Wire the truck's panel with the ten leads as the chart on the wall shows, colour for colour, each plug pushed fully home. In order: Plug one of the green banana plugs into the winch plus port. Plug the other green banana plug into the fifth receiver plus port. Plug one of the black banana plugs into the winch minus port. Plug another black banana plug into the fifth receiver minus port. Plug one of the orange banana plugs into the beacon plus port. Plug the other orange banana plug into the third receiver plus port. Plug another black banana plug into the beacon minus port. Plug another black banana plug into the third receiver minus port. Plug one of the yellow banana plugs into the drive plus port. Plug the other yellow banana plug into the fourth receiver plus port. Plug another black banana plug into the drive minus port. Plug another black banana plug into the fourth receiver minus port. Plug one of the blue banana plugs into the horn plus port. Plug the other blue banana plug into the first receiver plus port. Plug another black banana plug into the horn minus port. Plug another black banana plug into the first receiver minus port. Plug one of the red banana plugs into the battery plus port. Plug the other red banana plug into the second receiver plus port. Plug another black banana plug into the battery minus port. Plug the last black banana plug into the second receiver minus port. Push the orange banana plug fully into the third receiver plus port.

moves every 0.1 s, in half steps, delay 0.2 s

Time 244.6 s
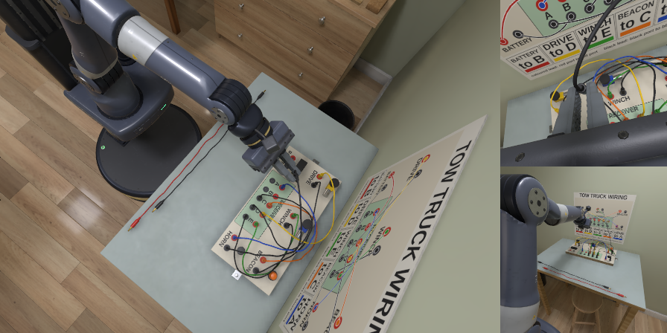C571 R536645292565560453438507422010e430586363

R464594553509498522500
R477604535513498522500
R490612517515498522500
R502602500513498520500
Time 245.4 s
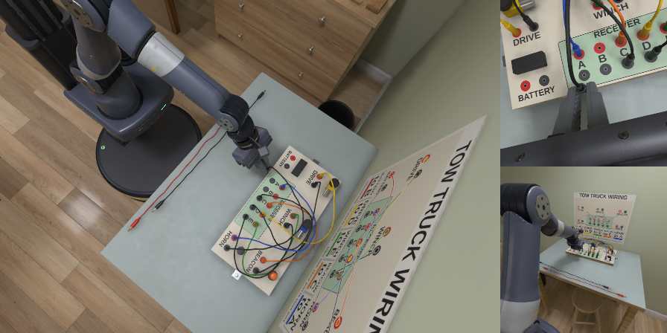C571 R528686307545583466440500420010e439591360

R512500490
R503498496
hold
hold
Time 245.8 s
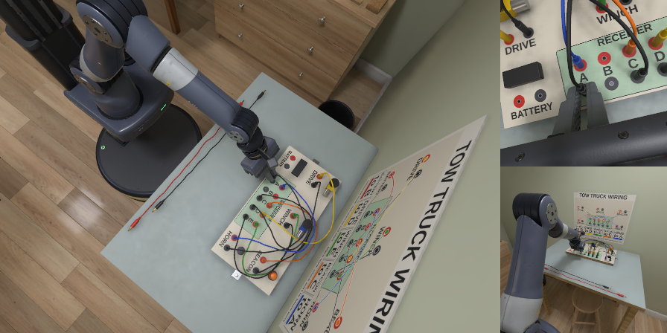C571 R533691303544583467440500420010e445596357

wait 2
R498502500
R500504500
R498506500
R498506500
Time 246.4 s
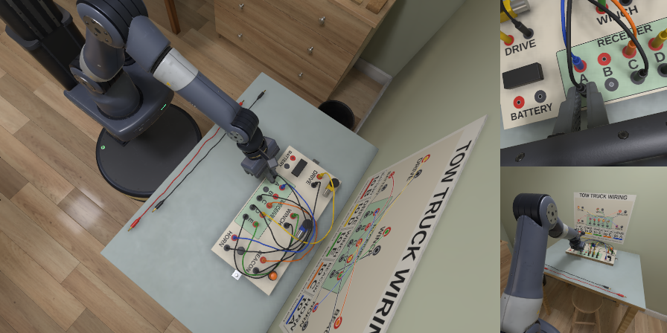C571 R533691303544583466440500420010e445596357

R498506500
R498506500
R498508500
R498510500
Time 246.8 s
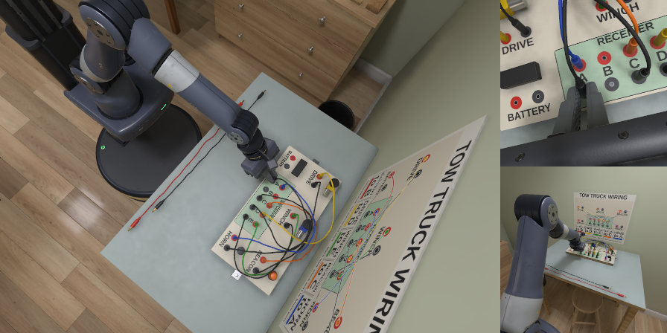C571 R533693303544583466440500420010e446596356

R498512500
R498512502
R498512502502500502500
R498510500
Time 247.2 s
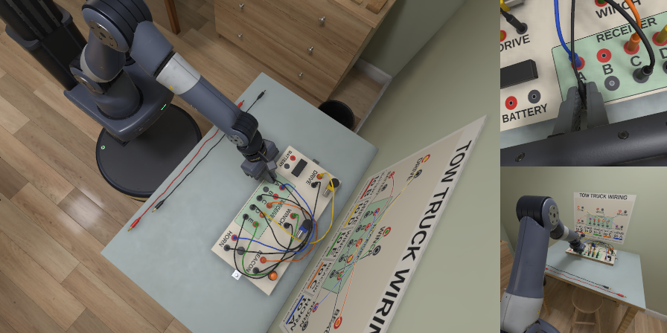C571 R533695303544583466439500420010e447597356

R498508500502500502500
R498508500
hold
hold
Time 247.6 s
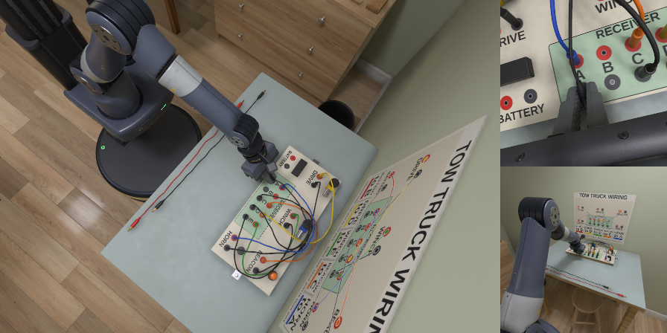C571 R533697303543584467439500420010e448598355

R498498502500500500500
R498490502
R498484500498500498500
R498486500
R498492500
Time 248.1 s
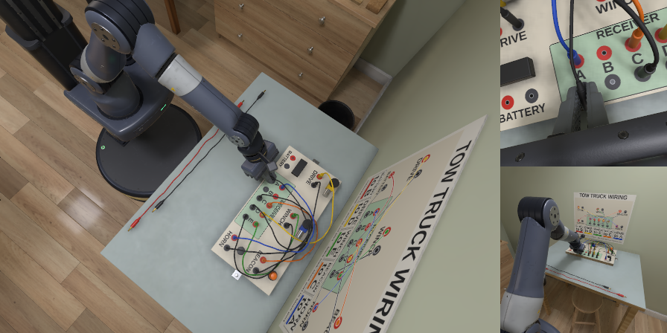C571 R533696303544584467439500420010e447598355

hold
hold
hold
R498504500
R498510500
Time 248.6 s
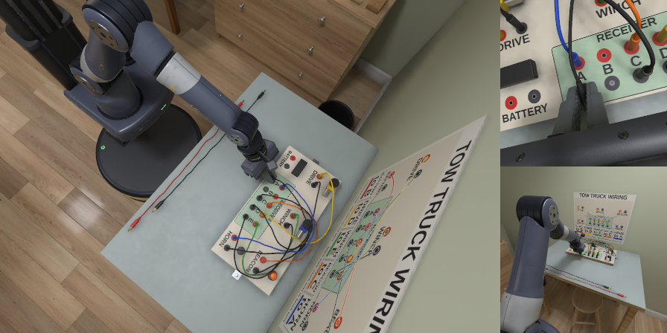C571 R533695303544583466439500420010e447597356

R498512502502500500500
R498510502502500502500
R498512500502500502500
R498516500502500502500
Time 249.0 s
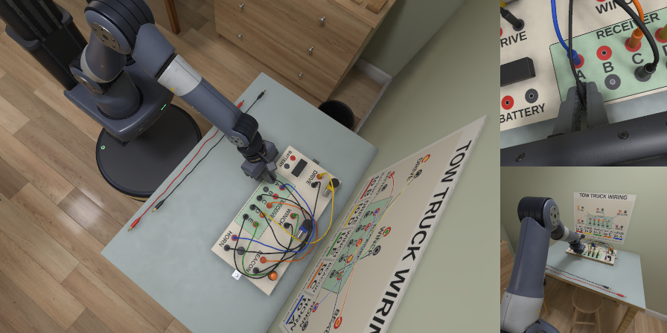C571 R533697303544584467439500420010e447598355

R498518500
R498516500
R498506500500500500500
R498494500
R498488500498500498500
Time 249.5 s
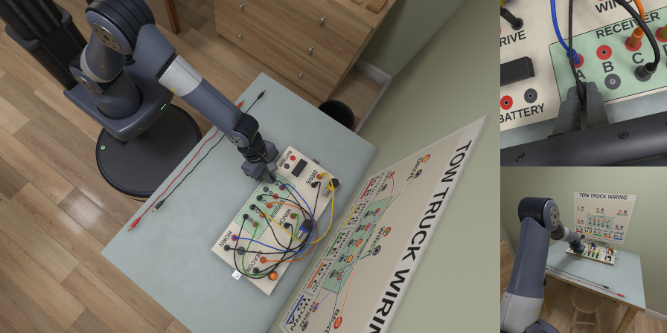C571 R533697303543584467439500420010e448598355

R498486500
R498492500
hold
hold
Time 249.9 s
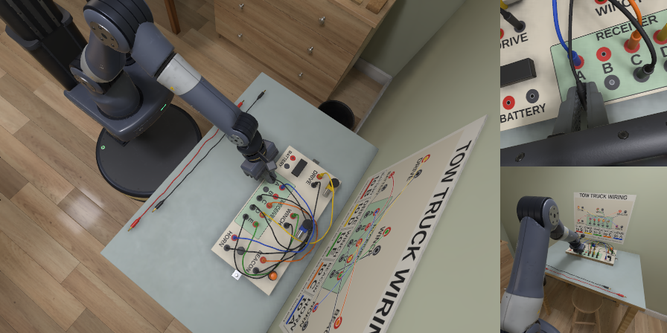C571 R533696303544583466439500420010e447597356

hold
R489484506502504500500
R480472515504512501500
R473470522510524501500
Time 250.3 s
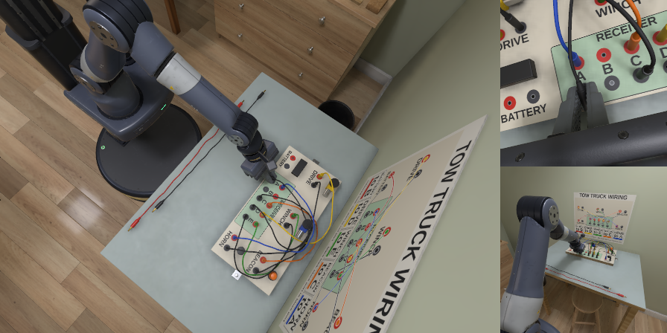C571 R533695303544583466439500421010e447597356

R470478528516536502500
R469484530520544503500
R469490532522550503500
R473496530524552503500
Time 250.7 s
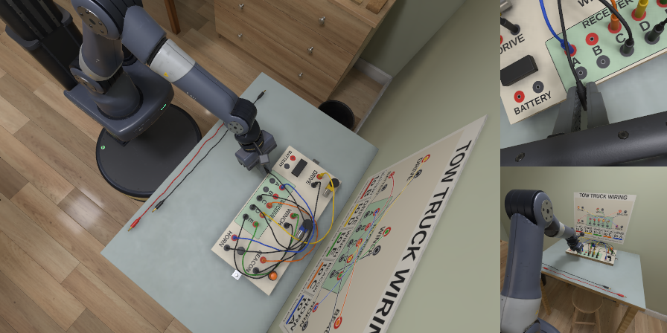C571 R527690308536587465424506436010e443593360

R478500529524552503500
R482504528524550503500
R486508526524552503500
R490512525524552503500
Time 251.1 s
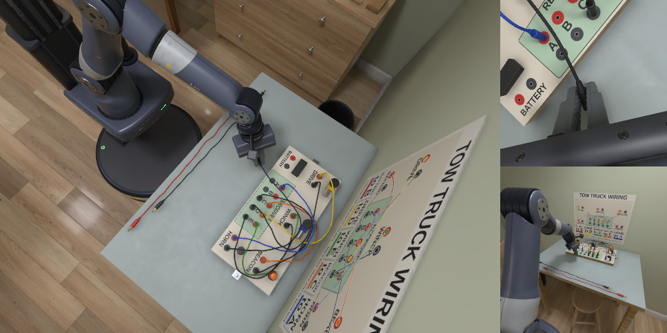C571 R522689315521593470405512471010e442593362

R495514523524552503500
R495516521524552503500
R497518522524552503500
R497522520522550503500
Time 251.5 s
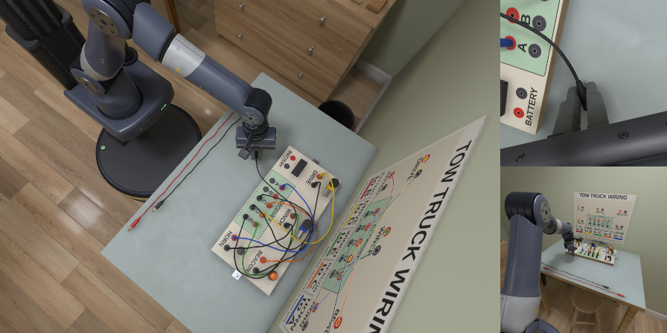C571 R520692320509598481401511512010e446595362

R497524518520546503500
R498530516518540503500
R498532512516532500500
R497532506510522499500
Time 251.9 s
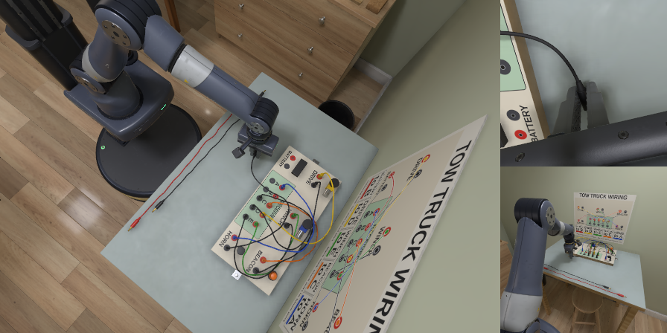C571 R520697324502600495412504548010e451599359

R498528502506512501511
R498516500502504500500
hold
hold
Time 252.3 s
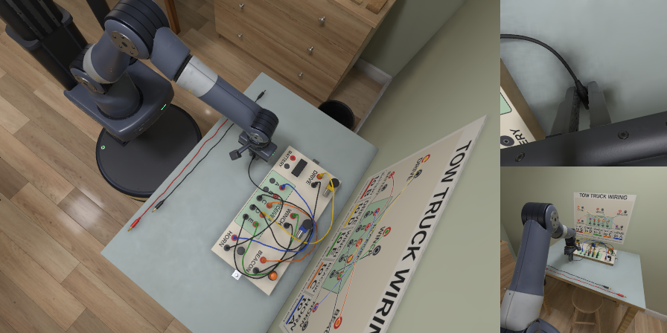C571 R520704325501600502420499560018e454602356

R498496500
R498486500
R498474500
R498464500
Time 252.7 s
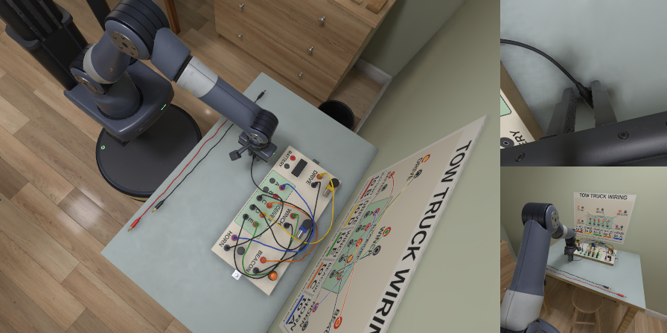C571 R520704325501600502420500560021e454602356

R498464500
R498476500
hold
hold
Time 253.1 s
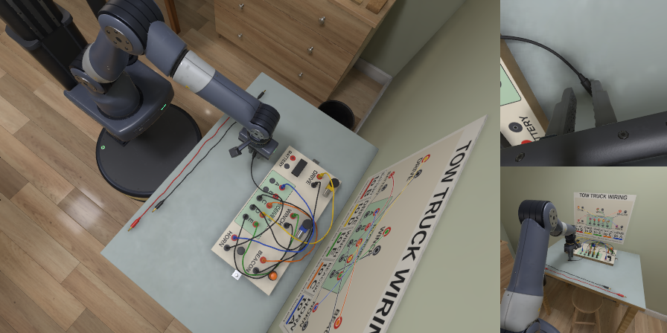C571 R520697325501600502420500560021e452600357

hold
hold
hold
hold
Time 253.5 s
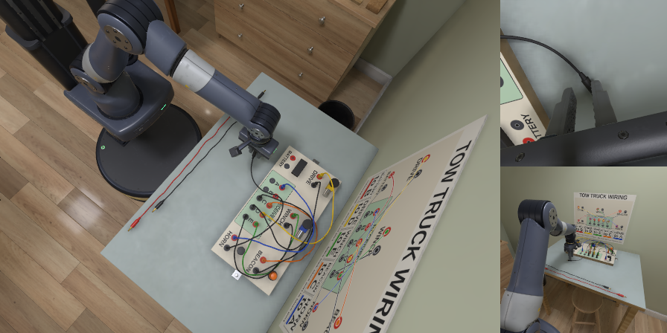C571 R520697325501600502420500560021e451600357

R498496502507498497507
R498494502515496492500
R498492502524492485500
R497492504533490483500
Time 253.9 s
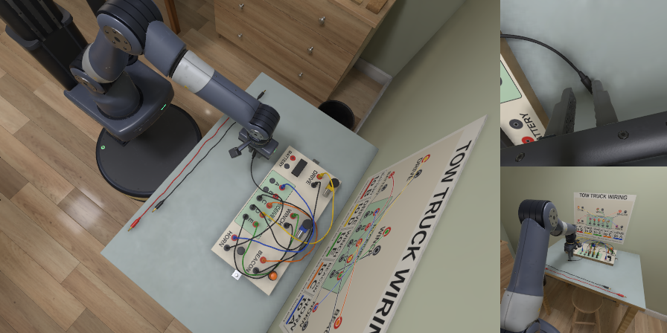C571 R520697325503600505420499559027e451600357

R497494504539488479500
R499494506544486476500
R499494506546484474500
R499496506546484474500
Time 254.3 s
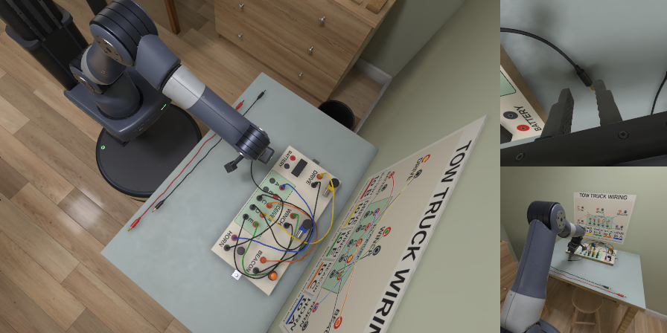C571 R520696326515594531415496552028e449601351

R499498504544486476500
R499498504542486478500
R497498504535488481500
R497500504529492484500
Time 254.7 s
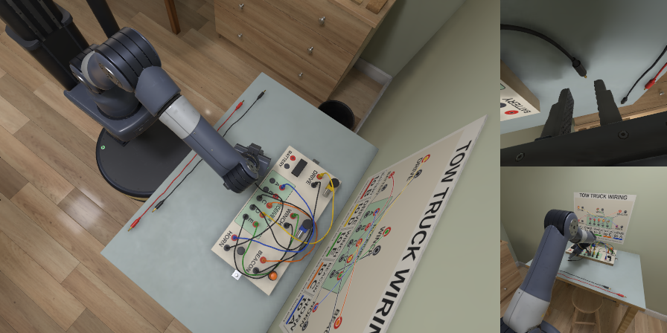C571 R520695327525574562409497541028e450607340

R497502504522494489500
R498502502515496492500
hold
R498498500502498498500
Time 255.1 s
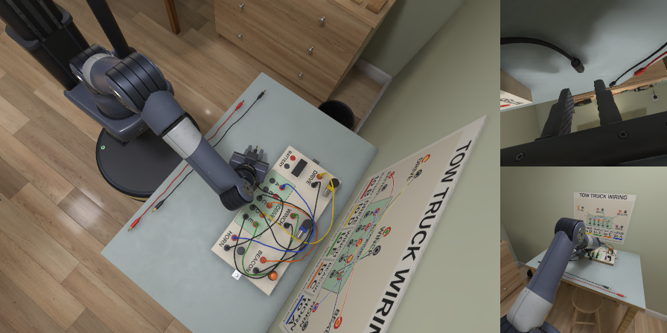C571 R520695328528558577406499534028e452615333

hold
hold
R498510502500500500485
R497520504
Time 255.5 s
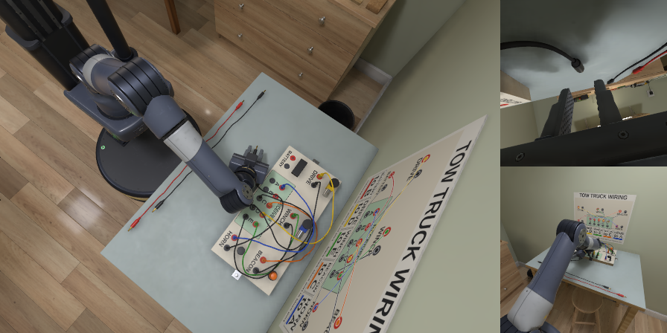C571 R520695328528556578406500533028e452617331

R498526502
R498524502
R498522500
R498514500
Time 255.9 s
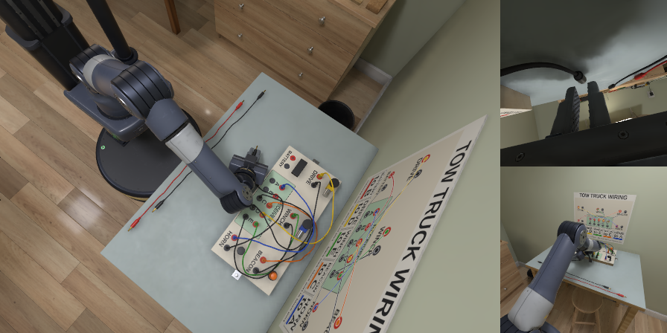C571 R520700328527556578406500533013e453619330

R498508500
hold
hold
R500502502498502502487
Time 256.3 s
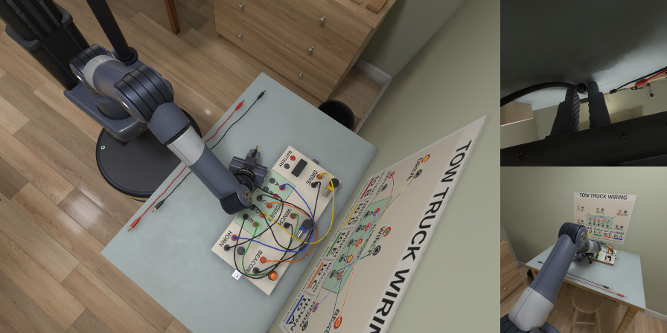C571 R520703328528556578406500533014e454621330

hold
R498502502500500500500
hold
hold
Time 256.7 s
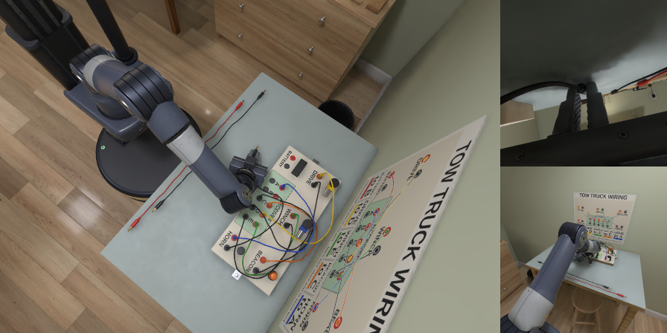C571 R520703328528556578406500534011e454620330

hold
R498484502
R498464502498498502500
R498442498488492496500
R499436492477486493500
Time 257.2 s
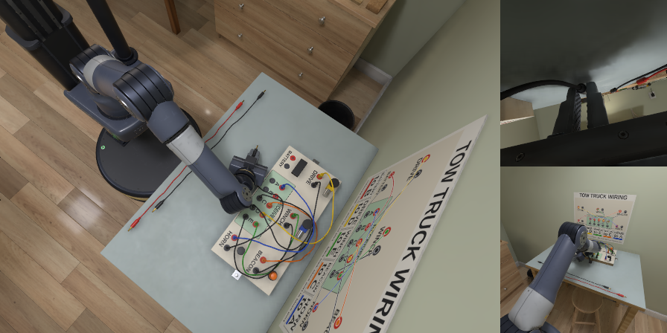C571 R520701328528556578406500534010e454620330

R501436490465480489500
R502440488459474488500
R502452486457472488500
R502466484457472488500
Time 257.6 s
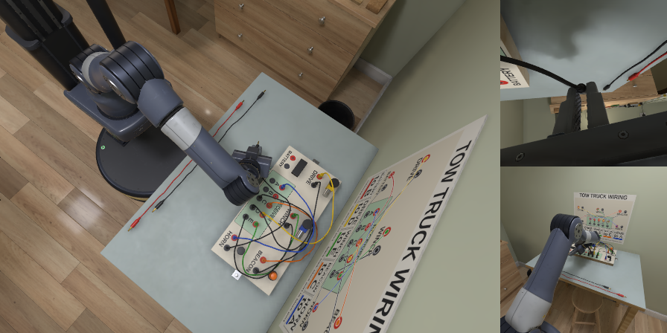C571 R520688326523569568403511521010e451611336

R502476484456474485500
R500480484456474485500
R500486486455474487500
R500490486455474487500
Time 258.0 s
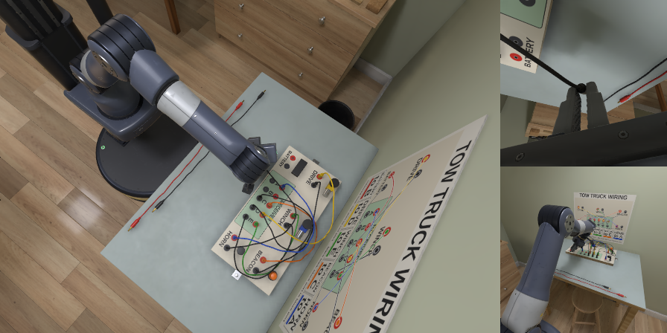C571 R521681323519587546403524495010e448604344

R500492484455472487500
R500494484458474486500
R500498484458474486500
R500500484455474487500
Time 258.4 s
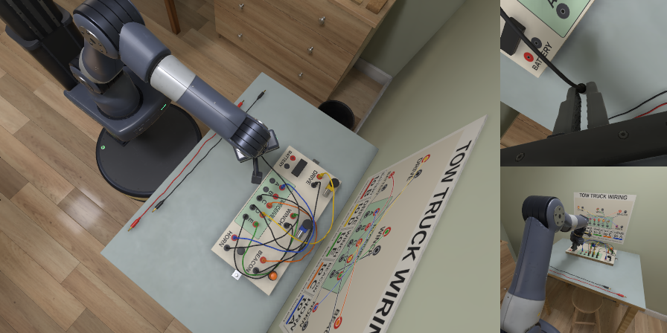C571 R522679319520596520409526467010e444597352

R500502484455474487500
R502502484456474485500
R503504480458474486500
R505510479457474488500
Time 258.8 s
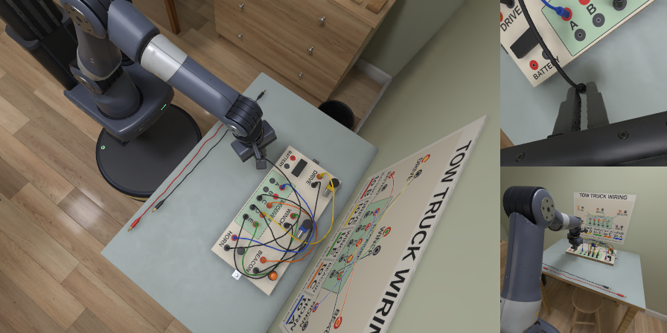C571 R522680315529596493421519442010e439592359

R510526475459476488500
R516540470465478489500
R527542466477486493500
R535536465488494496500
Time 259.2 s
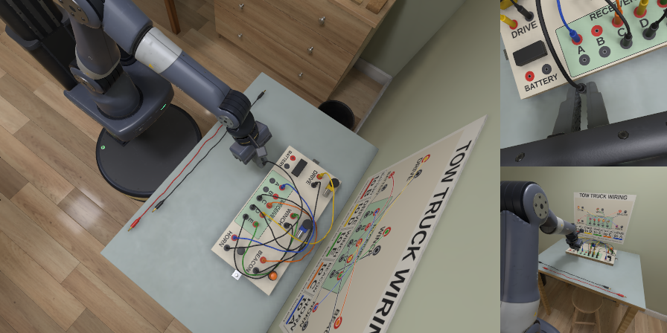C571 R525684311541587471435505424010e436589362

R533522470496498497500
R523510479
R512500490
R503498496
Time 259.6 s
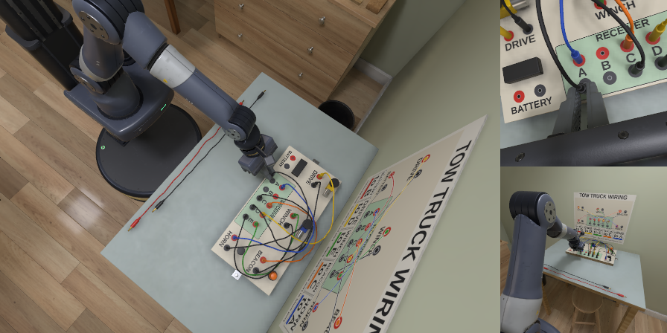C571 R532691304544583466439500421010e443594358

hold
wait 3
R498500500
R498502500
R498504500
